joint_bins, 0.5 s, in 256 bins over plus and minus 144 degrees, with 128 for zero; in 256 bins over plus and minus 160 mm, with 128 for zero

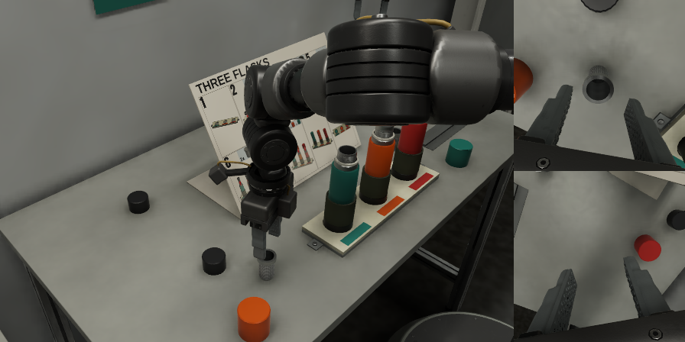R joints 130 54 -125 121 -78 19 -126, 438 -382 272, 0 0 -100, 99 14 0, 48. L joints 99 26 -124 91 -60 8 -38, 558 246 89, 0 0 -100, -21 -98 0, 53. Torso joints 760. Base. Camera 434 860 687, 19 -79 -58, -97 -23 0

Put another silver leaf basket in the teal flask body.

128 128 128 128 128 128 128 112 125 128 128 126 130 126 127 122 128 128 128 128
